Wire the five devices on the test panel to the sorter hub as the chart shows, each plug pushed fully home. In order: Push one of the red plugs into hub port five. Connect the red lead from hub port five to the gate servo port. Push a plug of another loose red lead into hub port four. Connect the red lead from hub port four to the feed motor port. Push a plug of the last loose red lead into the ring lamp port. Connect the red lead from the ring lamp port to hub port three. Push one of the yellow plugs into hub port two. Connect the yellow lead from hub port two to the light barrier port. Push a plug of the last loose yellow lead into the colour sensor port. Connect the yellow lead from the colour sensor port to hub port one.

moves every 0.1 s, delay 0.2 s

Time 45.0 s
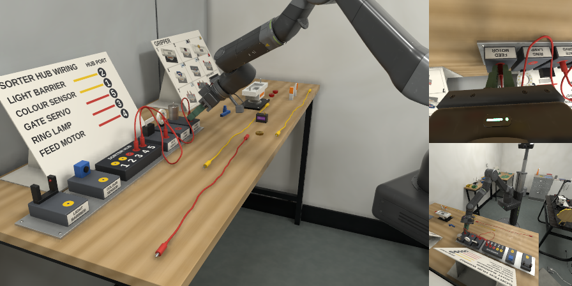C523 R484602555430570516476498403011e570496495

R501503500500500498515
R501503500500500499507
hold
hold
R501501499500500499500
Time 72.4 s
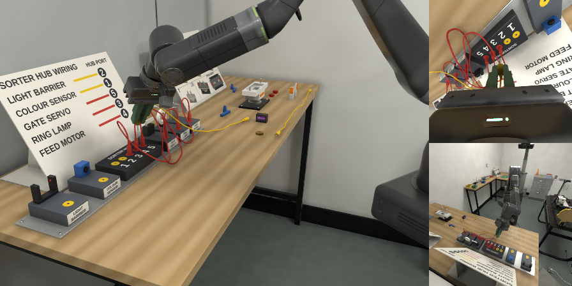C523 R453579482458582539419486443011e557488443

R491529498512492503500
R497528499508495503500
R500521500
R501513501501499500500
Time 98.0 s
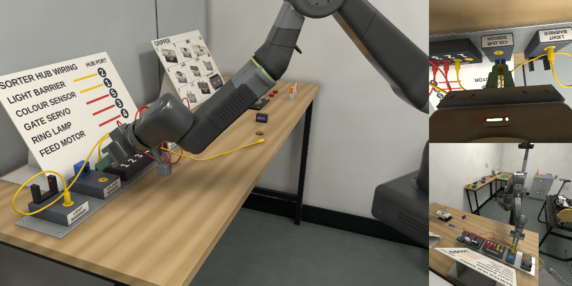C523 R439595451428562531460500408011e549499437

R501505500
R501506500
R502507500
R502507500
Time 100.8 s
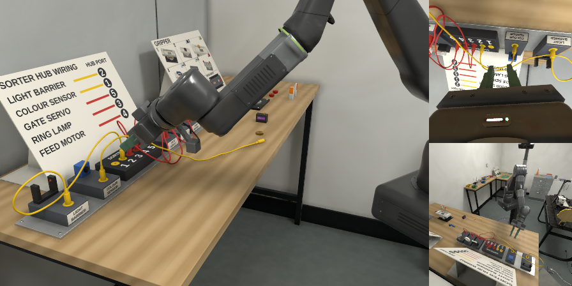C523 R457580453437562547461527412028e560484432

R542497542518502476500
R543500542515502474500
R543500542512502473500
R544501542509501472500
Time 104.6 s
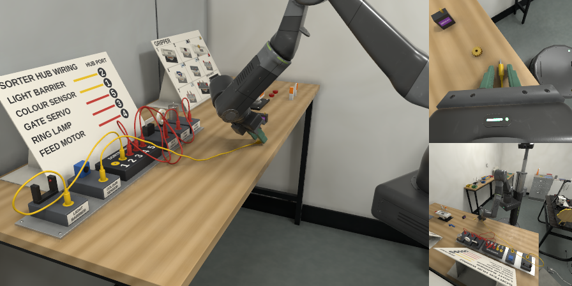C523 R542611530552575541562500421028e558495473

hold
hold
R501499500500500500473
hold
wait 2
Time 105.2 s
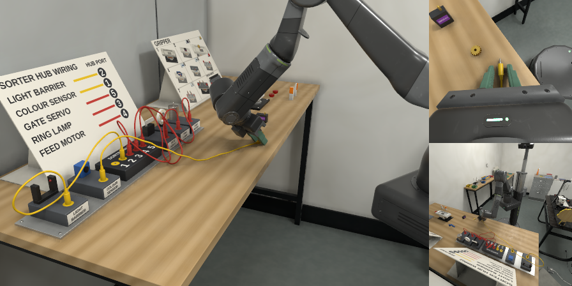C523 R542612530552575541562500421028e557496473

hold
R501500500
hold
hold
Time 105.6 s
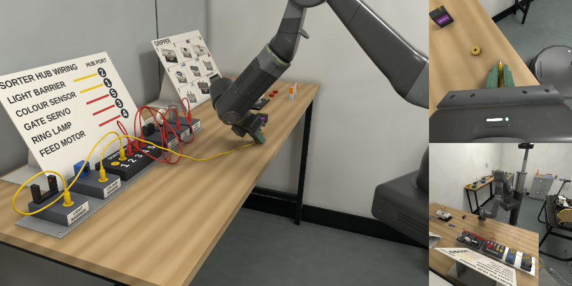C523 R542612530552575541562500421011e557496474

R498494497
R494488494500500501500
R487479489501501503500
R481472485503502505500
R473466482507503509500
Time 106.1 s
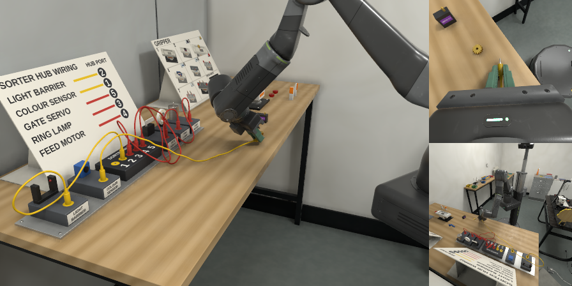C523 R540609529551576541562501421011e558495472

R467464480510505513500
R463464479512507518500
R462466479513508522500
R461468479512508525500
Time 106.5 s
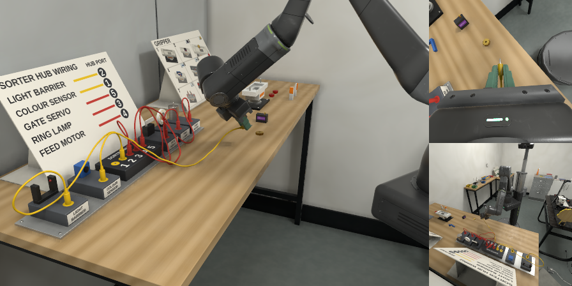C523 R527595521542578547556519419011e561488464

R460471478511508526500
R457477477509508526500
R455483475507508527500
R454489474505508528500
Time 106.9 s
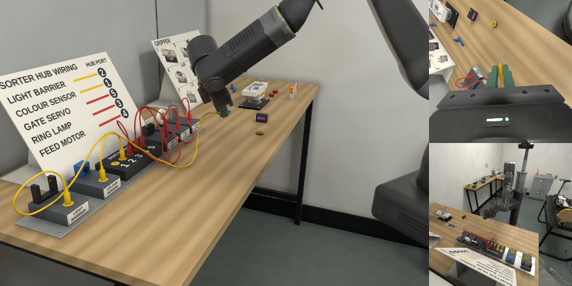C523 R509582512520579558533550420011e566480454

R453494473503508528500
R451498472501507528500
R450499471499507529500
R451499471496507529500
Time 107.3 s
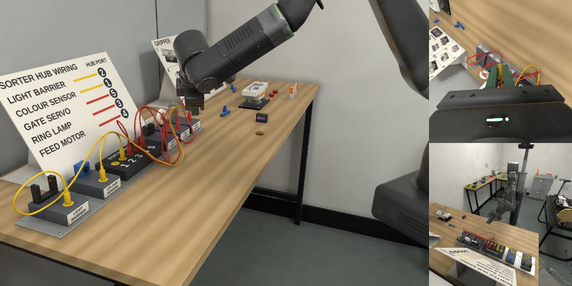C523 R489578501495578562500562422011e565480447

R451499471493506528500
R451499470491505527500
R452499470489505527500
R454504472487505526500
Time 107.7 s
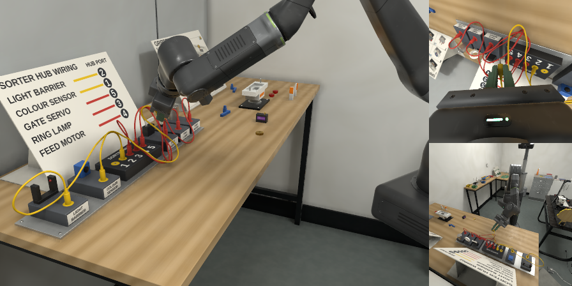C523 R467578489470575559467550420011e561484442

R458510474486504525500
R466518479486503521500
R475525484487502517500
R484528490490501512500
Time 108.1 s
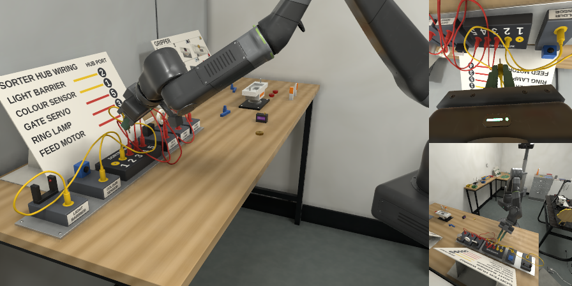C523 R447581477447569549448520417011e555490440

R492528495493501508500
R498522498
R501514500
R502506501
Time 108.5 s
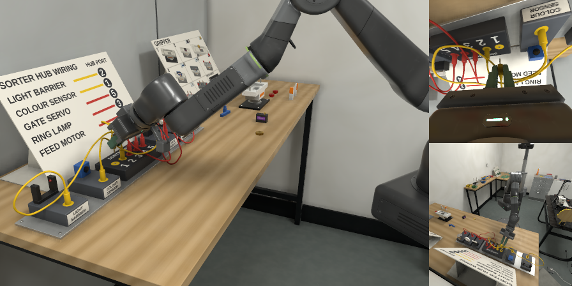C523 R441592473438566542444500417011e550497442

hold
hold
hold
R501502500
R501506500
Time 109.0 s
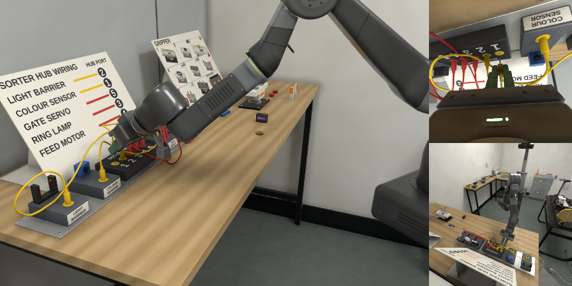C523 R441595473438566542444500417011e548499443

R501507500
R502506500
R502505500
R502505500499500500500
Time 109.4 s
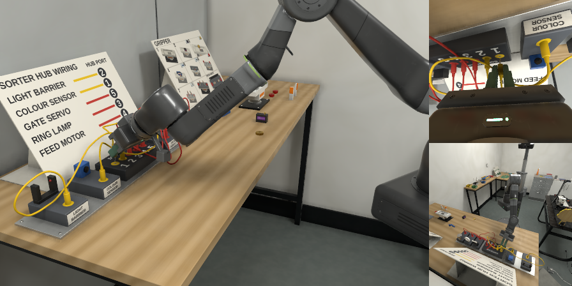C523 R441597473438566542444500417011e547501443

R501506499
R502508499
R502509499
R502510499
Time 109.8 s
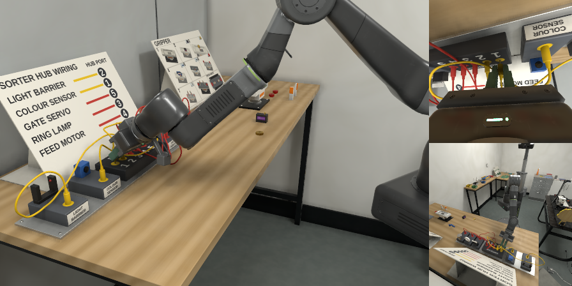C523 R441599473437566541444499417011e547502444

R502511499
R502512500
R502509500
hold
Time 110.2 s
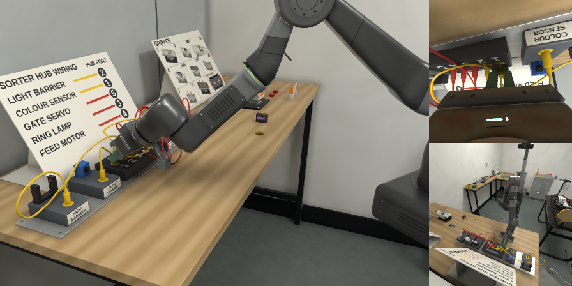C523 R441602473437565542444500417011e546504444

hold
R502506500
R502503500499499498514
R502503500499499498507
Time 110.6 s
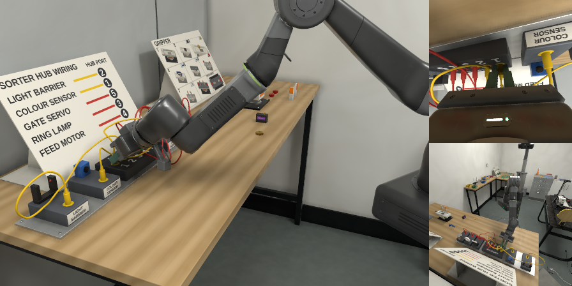C523 R441602473437565542444500417011e546504444

hold
hold
R502499499
R503497498
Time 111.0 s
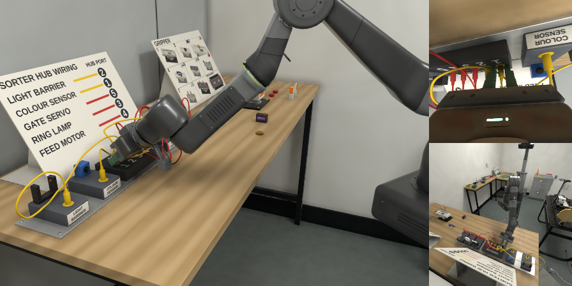C523 R441602473437566541445500417018e546504444

R506493497
R511485494
R515478491500500500527
R518468488
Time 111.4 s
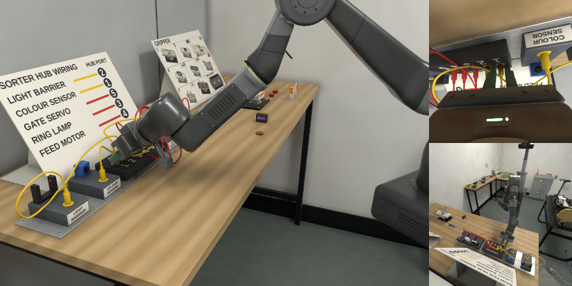C523 R442601472438567541445500417018e547502444

R520463488
R523461486
R525465485
R524472485
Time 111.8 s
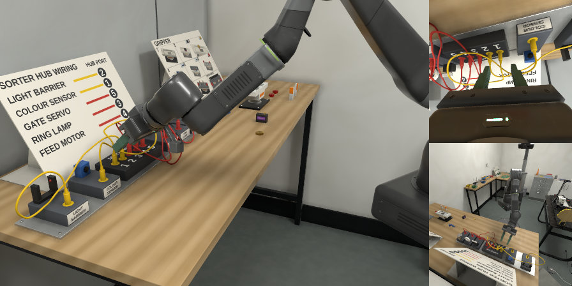C523 R450587467438567541445500416045e554491441

R521480487
R517489490
R513495493
R508499496
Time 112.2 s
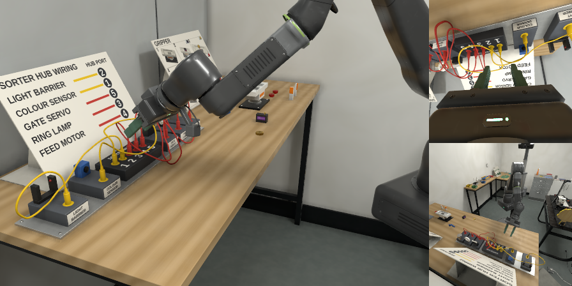C523 R459577461438566541445500416045e564480437

hold
hold
R501499500
hold
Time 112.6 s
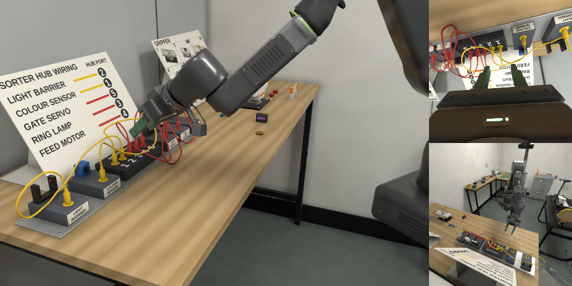C523 R461576460438567541445500416045e567478436

hold
hold
hold
hold
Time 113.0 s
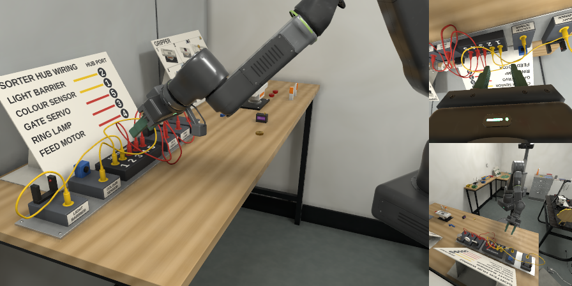C523 R461576460438567541445500416045e567478436

hold
hold
hold
hold
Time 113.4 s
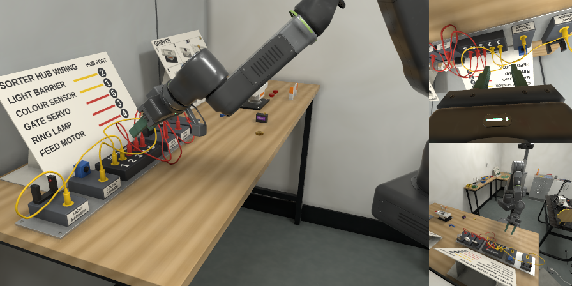C523 R461576460438567541445500416045e567478436

done
